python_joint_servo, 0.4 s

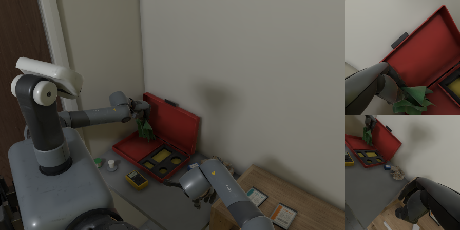R joints 69 51 -76 115 -132 57 -124, 450 37 994, 1 0 -100, 84 55 1, 20, tips 17 28 124, 25 66 125, 6 65 125, -14 65 121. L joints -10 65 -3 90 38 -34 31, 527 625 944, 18 11 -98, -93 -30 -21, 0, tips 15 -35 124, 24 -50 125, 6 -49 125, -13 -48 121. Torso joints 752. Base. Camera 5 -552 1855, 41 71 -57, 87 -50 0
right.servo_j([1.207, 0.891, -1.333, 2.004, -2.300, 0.996, -2.165])
right.gripper.move(0.020)
right.move_thumb(0.017, 0.028, 0.124)
right.move_index(0.025, 0.066, 0.125)
right.move_middle(0.006, 0.065, 0.125)
right.move_ring(-0.014, 0.065, 0.121)
left.servo_j([-0.171, 1.127, -0.046, 1.566, 0.666, -0.588, 0.545])
left.gripper.move(0.000)
left.move_thumb(0.015, -0.035, 0.124)
left.move_index(0.024, -0.050, 0.125)
left.move_middle(0.006, -0.049, 0.125)
left.move_ring(-0.013, -0.048, 0.121)
torso.move(0.752)
base.move(0.000, 0.000, 0.000)

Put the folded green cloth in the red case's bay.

right.servo_j([1.206, 0.892, -1.333, 2.002, -2.297, 0.992, -2.169])
right.gripper.move(0.021)
right.move_thumb(0.017, 0.029, 0.124)
right.move_index(0.025, 0.065, 0.124)
left.servo_j([-0.296, 0.936, 0.011, 1.625, 0.341, -0.594, 0.648])
left.move_thumb(0.017, -0.048, 0.121)
left.move_index(0.023, -0.045, 0.123)
left.move_middle(0.006, -0.046, 0.124)
